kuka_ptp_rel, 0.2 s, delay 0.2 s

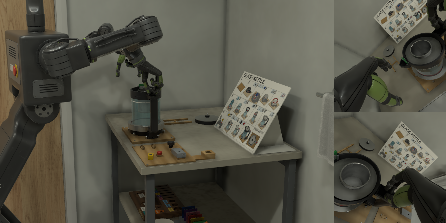R joints 107 8 -108 97 68 -79 105, 494 32 213, 0 2 -100, 98 -19 -1, 5, tips 14 37 124, 24 57 126, 6 58 125, -10 40 66, -22 39 60. L joints 48 50 -24 110 61 -92 14, 495 274 250, -2 2 -100, -94 35 2, 82, tips 15 2 125, 24 -96 125, 6 -95 126, -10 -40 66, -21 -39 59. Torso joints 453. Base. Camera -401 -1772 623, 46 86 -24, 88 -47 0

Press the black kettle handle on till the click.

R: GRIP(17.4)
L: GRIP(82.1)
